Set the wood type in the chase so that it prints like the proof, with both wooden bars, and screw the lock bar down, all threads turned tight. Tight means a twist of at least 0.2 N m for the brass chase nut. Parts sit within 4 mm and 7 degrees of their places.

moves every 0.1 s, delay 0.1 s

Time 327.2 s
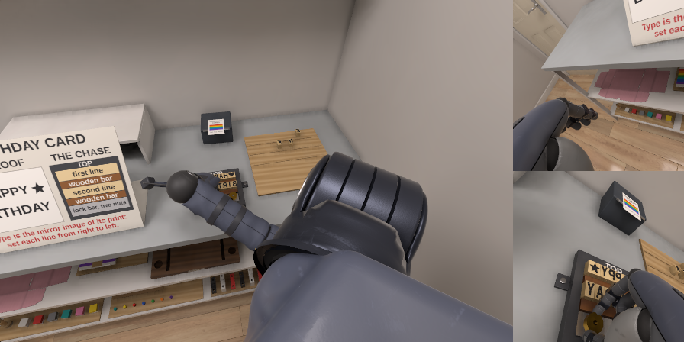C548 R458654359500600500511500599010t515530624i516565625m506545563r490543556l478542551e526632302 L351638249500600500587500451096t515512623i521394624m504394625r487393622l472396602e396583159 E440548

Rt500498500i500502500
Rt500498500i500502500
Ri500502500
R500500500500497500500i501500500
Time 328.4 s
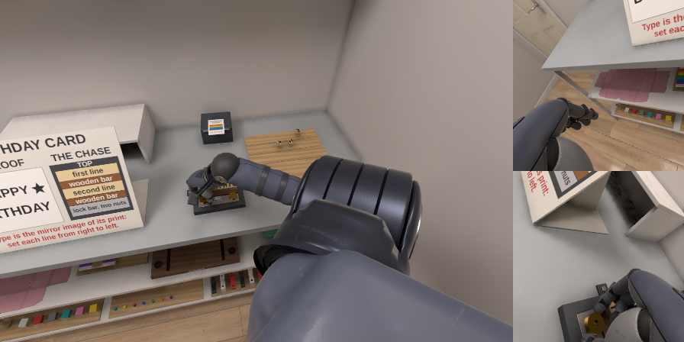C548 R458655359501600500412501547016t515526624i515569625m507544571r490542562l478540556e555616323 L351639249500600500587500451096t515512623i521394624m504394625r487393622l472396602e396583160 E440548

R501499501499451501500r500500501e502459542
R500499502499453501500m500500502r500499501
R500499501499452501500r500499501l500500502e478489521
R500499501499450501500r500499501
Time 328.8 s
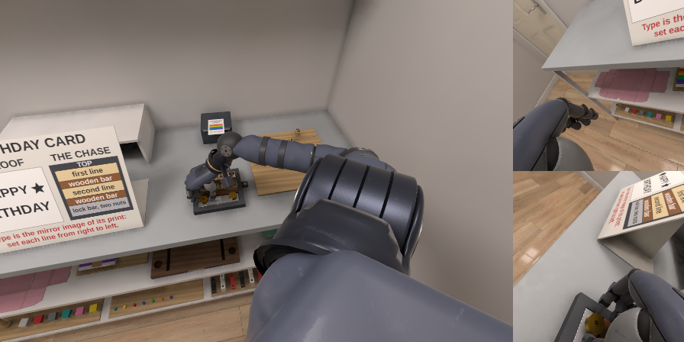C548 R458655359501600501406501465016t515526624i515569625m507544573r490541564l479540558e553599343 L351638249500600500587500451096t515512623i521394624m504394625r487393622l472396602e396583159 E440548

R499499500499449501500m500499501r500499501
R499499500499448501500r500499501
R500500500499448500500r500499501
R500500500500449500500
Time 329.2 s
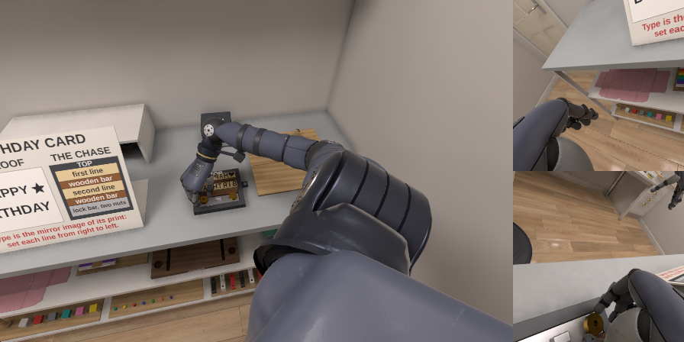C548 R458655359500600500459500409015t515526624i515569625m507543574r490540565l478540560e535600348 L350638249500600500587500451096t515512623i521394624m504394625r487393622l472396602e396583159 E440548

R499499500500449500500r500500501
R499499499500449499500e458488509
R500499500500464499500l501499500e473485509
R501499501500485499500
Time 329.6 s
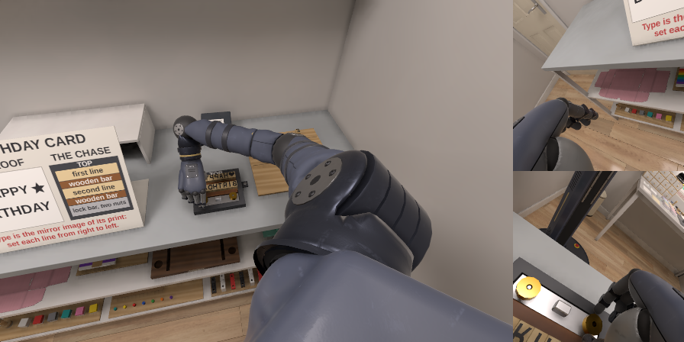C548 R458654359500600500526500403016t515525624i515569625m507543574r490540566l479539560e519595352 L351638249500600500587500451096t515512623i521394624m504394625r487393622l472396602e397583159 E440548

hold
hold
Rt500501500i500499500
Rt500505500i500495500
